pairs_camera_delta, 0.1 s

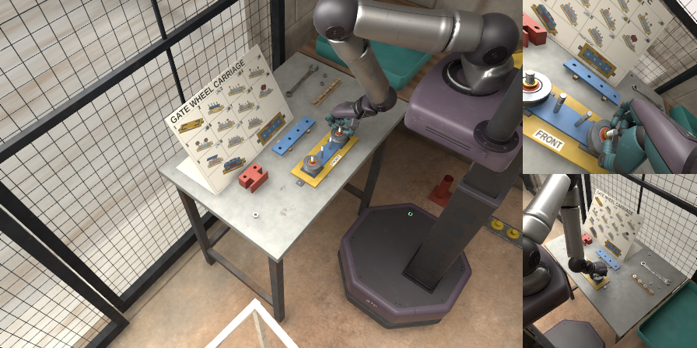R 266 -144 1359, 6 58 81, -76 -50 42, 13, tips 17 27 106, 17 67 108, 6 43 73, -10 41 64, -22 39 57. Base. Camera 1883, -6 -58 -81

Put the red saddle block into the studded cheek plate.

position x=-16 y=-13 z=-31 grip=-1 thumb thumb_x=+0 thumb_y=+0 thumb_z=+1 index index_x=+0 index_y=-1 index_z=+0 middle middle_x=+0 middle_y=+1 middle_z=+1 ring ring_x=+0 ring_y=+0 ring_z=+2 little little_x=+0 little_y=+0 little_z=+1 | base forward=+0 left=+0 turn_left=+0.0
